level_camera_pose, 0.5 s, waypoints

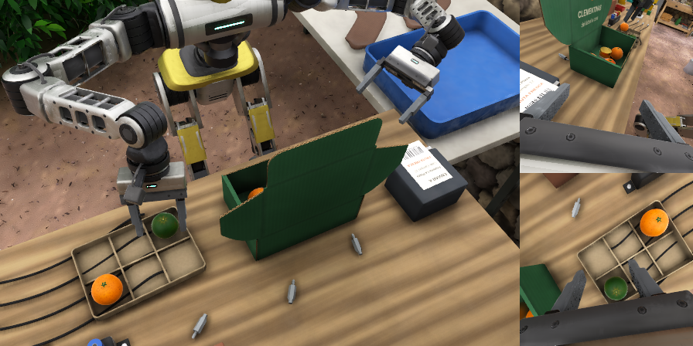R -167 748 435, 4 94 -33, -99 -1 -14, 67. L 281 728 740, -67 45 -59, -67 -1 74, 110. Camera 1724, 1 80 60, 100 -2 0
R458687359504594467401499486067 L570682435433545441433499574110

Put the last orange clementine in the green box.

R432694341501593463400500496067
